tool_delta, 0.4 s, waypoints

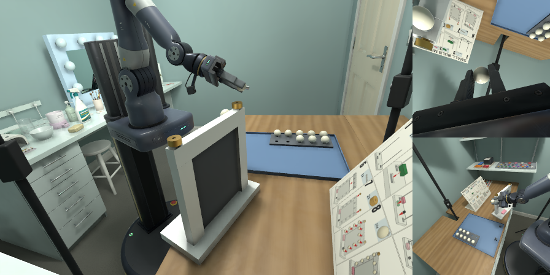R 86 146 646, 79 48 -37, 8 52 85, 28. Base. Camera 454, -5 43 90, 99 12 0

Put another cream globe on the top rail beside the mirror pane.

R617421460543496520473 B500500500
